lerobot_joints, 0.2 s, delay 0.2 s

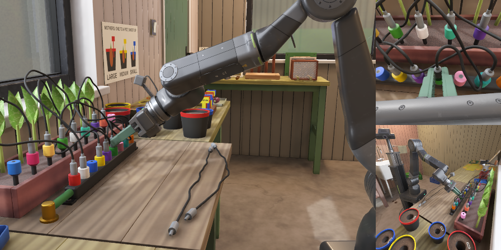R joints 17 30 81 32 19 -38, 683 -204 68, 81 -6 -59, -7 -100 0, 11. Torso joints 226. Base. Camera 521 716 314, -2 -98 -22, -100 2 0
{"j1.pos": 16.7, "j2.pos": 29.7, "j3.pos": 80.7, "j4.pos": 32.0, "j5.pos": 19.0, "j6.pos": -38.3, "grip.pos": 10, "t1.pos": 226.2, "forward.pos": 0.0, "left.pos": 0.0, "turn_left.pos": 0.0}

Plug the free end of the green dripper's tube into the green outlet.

{"j1.pos": 16.6, "j2.pos": 30.4, "j3.pos": 80.5, "j4.pos": 31.8, "j5.pos": 19.0, "j6.pos": -38.1, "grip.pos": 22, "t1.pos": 226.8, "forward.pos": 0.1, "left.pos": 0.1, "turn_left.pos": 0.0}
